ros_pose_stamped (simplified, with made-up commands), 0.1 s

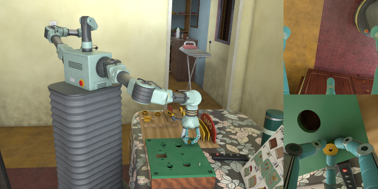R 171 -664 96, -1 0 -100, 99 -16 -1, 20, tips 0 -17 146, 15 7 147, -16 10 146. L 361 502 338, 0 0 -100, 0 -100 0, 142, tips 0 82 147, 71 -41 147, -71 -41 147. Base. Camera -886 -1298 737, 70 65 -30, 68 -73 1
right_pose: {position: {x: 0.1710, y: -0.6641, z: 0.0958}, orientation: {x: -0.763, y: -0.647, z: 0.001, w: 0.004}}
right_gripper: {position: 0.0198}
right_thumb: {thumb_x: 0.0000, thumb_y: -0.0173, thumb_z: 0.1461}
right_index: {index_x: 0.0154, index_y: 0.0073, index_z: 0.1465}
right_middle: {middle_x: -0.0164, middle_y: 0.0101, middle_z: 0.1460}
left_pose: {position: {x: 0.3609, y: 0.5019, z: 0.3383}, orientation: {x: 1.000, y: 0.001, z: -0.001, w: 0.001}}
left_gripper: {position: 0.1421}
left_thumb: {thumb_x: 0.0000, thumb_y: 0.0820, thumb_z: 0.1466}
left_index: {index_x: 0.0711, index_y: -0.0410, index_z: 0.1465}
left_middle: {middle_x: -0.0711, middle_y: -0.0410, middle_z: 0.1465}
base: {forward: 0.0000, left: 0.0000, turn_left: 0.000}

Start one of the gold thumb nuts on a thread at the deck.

right_pose: {position: {x: 0.1708, y: -0.6654, z: 0.0966}, orientation: {x: -0.828, y: -0.560, z: 0.004, w: 0.001}}
right_gripper: {position: 0.0050}
right_thumb: {thumb_x: 0.0000, thumb_y: 0.0017, thumb_z: 0.1361}
right_index: {index_x: -0.0113, index_y: -0.0028, index_z: 0.1304}
right_middle: {middle_x: 0.0070, middle_y: -0.0040, middle_z: 0.1310}
left_pose: {position: {x: 0.3608, y: 0.5017, z: 0.3383}, orientation: {x: 1.000, y: 0.001, z: 0.000, w: 0.001}}
base: {forward: 0.0000, left: -0.0001, turn_left: 0.000}
